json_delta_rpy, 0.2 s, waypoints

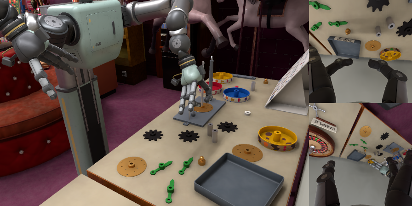R 359 -462 1166, 40 30 -87, -49 87 7, 126, tips 0 -76 145, 23 103 129, 0 74 147, -23 103 129. L 638 -107 986, 47 -18 -86, 23 97 -8, 34, tips 0 27 129, 23 -101 130, 0 -25 131, -23 -102 129. Base. Camera 906 -877 1385, -47 77 -43, 86 50 -6

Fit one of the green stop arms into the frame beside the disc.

{"right": {"position": {"x": 2.6, "y": 1.3, "z": -0.6}, "rotation": {"roll": 0.0, "pitch": 0.1, "yaw": 0.0}, "thumb": {"thumb_x": 0.0, "thumb_y": 0.3, "thumb_z": 0.1}, "index": {"index_x": 0.0, "index_y": 0.1, "index_z": -0.1}, "ring": {"ring_x": 0.0, "ring_y": 0.1, "ring_z": -0.1}}, "left": {"position": {"x": 2.0, "y": 1.3, "z": -1.5}, "rotation": {"roll": -0.1, "pitch": 0.2, "yaw": 0.0}, "thumb": {"thumb_x": 0.0, "thumb_y": 0.6, "thumb_z": 0.7}, "index": {"index_x": 0.0, "index_y": -1.7, "index_z": -0.9}, "middle": {"middle_x": 0.0, "middle_y": -0.4, "middle_z": 0.3}, "ring": {"ring_x": 0.0, "ring_y": 0.4, "ring_z": 0.8}}, "base": {"forward": -21.6, "left": 4.9, "turn_left": -4.0}}
